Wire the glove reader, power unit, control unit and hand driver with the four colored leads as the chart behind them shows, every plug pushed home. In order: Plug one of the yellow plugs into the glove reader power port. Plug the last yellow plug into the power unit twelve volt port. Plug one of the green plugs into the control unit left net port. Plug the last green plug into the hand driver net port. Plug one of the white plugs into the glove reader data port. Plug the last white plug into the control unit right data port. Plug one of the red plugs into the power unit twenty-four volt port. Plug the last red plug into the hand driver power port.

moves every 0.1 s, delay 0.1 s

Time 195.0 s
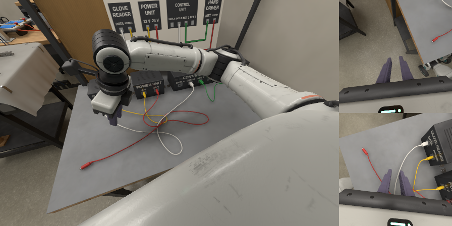C552 R447591308466594504510500600026e539548331 L368577255498596527600500506026e378535165 E471552

R464501451499469504500
R465505452499469504500
R467514455499470504500
R470523459498473503500
R477525468499479502500
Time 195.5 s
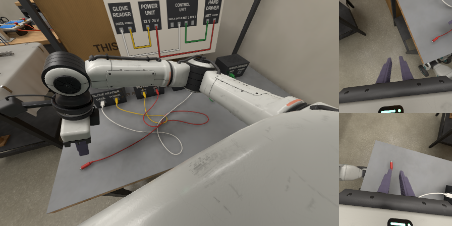C552 R427595282464591481453500588026e520551324 L368577255498596527600500506026e378535166 E471552

R485522478499486502500
R493513490499493502500
R498504498
hold
hold
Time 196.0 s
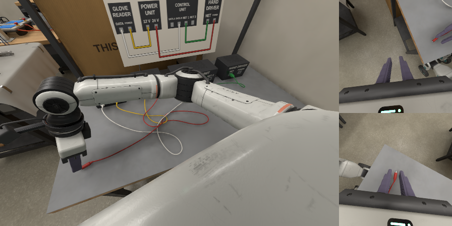C552 R422603274466590473437500578026e513557318 L368577255498596527600500506026e378535165 E471552

R503511504500503500500
R505521508500506500500e510508504
R504521507500505500500
R502517503
R501514501
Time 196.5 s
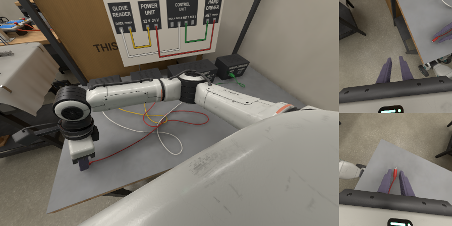C552 R423610276465590476442500582026e516559319 L368577255498596527600500506026e378535165 E471552

R501511501
R500506501
R500502500
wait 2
R500502500500501499474
hold
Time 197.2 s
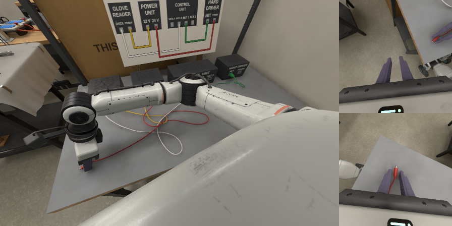C552 R424614277465590475442500582026e517562319 L368577255498596527600500506026e378535166 E471552

hold
hold
hold
hold
hold
hold
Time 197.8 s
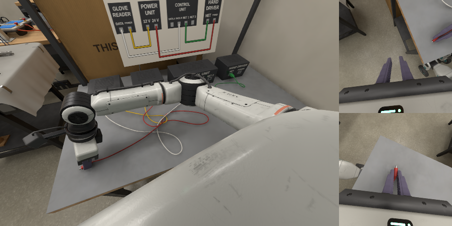C552 R424614277465591476443500582011e517562319 L368577255498596527600500506026e378535166 E471552

R500494500
R502484502
R512472508500503500500
R524465515500507500500
R535466522500510500500
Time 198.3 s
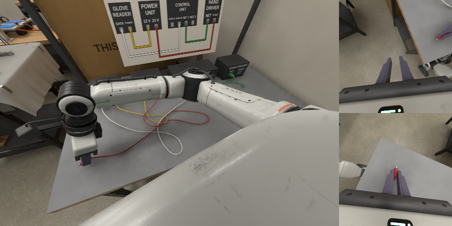C552 R427605279464591477446500584011e519559321 L368577255499596527600500506026e379535166 E471552

R544471527500511500500
R549480530500513499500
R552488531500514499500e554492514
R553494531499514499500
R554498531499514499500
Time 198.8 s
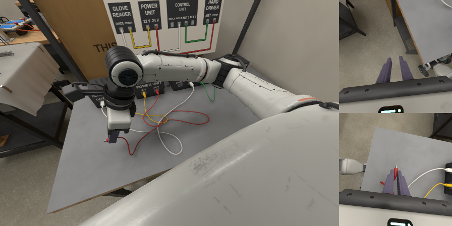C552 R453593294459590487468499595011e543554331 L368577255499596528600500506026e379535165 E471552

R554501531500514499500
R554501532500514499500
R554501532500514499500
R554502531499514499500
R554501531499515499500
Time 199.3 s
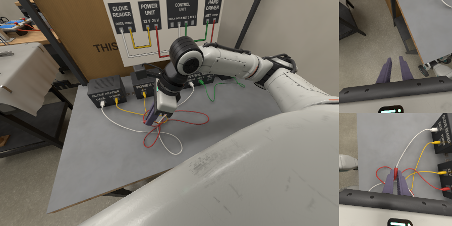C552 R482593312457590498494500600011e579552328 L368577255499596528600500506026e378535165 E471552

R555501531500515499500
R554501532500514499500
R554500532500514500500
R554500531500514500500
R554500531500514499500
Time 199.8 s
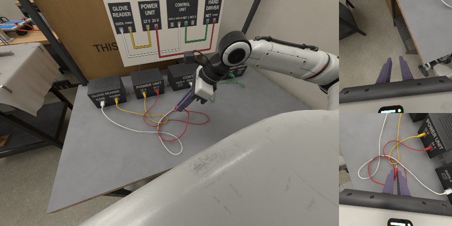C552 R512593329458590509522500598011e611543309 L368577255499596528600500506026e378535165 E471552

R554500531500515499500
R554501531500515499500
R554501531500514500500e517484466
R554500531500514500500e512488471
R554499531501515499500
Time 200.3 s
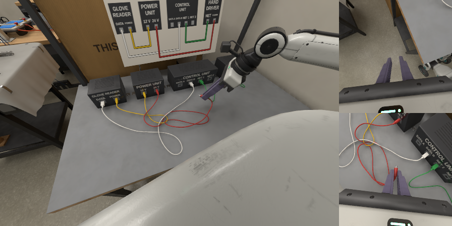C552 R543593346462590520548501588011e626531287 L368577255499596528600500506026e378535165 E471552

R555501531500515499500
R555501531500514500500
R555500531500514499500
R555500531500515499500
R555500531501515499500
